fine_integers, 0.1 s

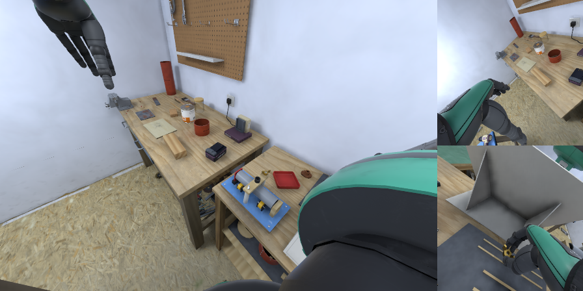R 25 -617 88, -14 -4 -99, -25 97 0, 12, tips 15 33 124, 24 60 126, 6 60 125, -10 42 56, -22 42 51. L 498 -7 544, 0 0 -100, -100 0 0, 96, tips 15 12 123, 21 -106 124, 4 -106 125, -13 -107 122, -28 -104 102. Base. Head -30 38. Camera 79 -43 625, 68 -39 -62, -50 -87 0
2526,-61679,8760,3793,-29738,294,1192,1482,3308,12379,2354,6001,12551,643,5998,12454,-1032,4159,5626,-2193,4191,5093,49754,-687,54376,22216,-22211,-46,9600,1510,1199,12309,2108,-10568,12423,399,-10622,12529,-1252,-10688,12155,-2813,-10439,10221,0,0,0,-5237,6652

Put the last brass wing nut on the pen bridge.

7190,-58614,9861,2589,-29924,112,5,1618,4882,11875,2223,5087,12232,605,5357,12198,-1061,4180,5612,-2140,4152,5103,49749,-701,54379,22212,-22211,-41,9600,1510,1199,12309,2108,-10568,12423,399,-10622,12529,-1252,-10688,12155,-2813,-10439,10221,-2,-3,0,-5247,6656
